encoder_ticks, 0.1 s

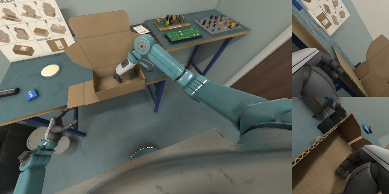R joints 60 15 -38 88 62 -82 -48, 565 -35 798, 18 1 -98, 2 100 2, 43, tips 14 17 124, 20 75 125, 4 76 125. L joints -4 26 8 92 136 -51 -17, 454 256 770, 20 -97 12, -98 -20 -1, 62, tips 15 -8 124, 21 -85 126, 4 -85 125. Torso joints 184. Base. Camera 185 -22 1219, 48 -17 -86, -33 -94 0
2731,2215,1611,3051,2750,1110,1505,43,14,17,124,20,75,125,4,76,125,2006,2344,2143,3091,3598,1466,1851,62,15,-8,124,21,-85,126,4,-85,125,184,0,0,2048

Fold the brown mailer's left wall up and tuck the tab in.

2725,2213,1606,3035,2746,1117,1494,44,15,17,124,21,76,125,4,76,126,2024,2399,2150,3163,3566,1479,1877,62,15,-7,125,21,-86,125,4,-85,125,183,0,0,2048
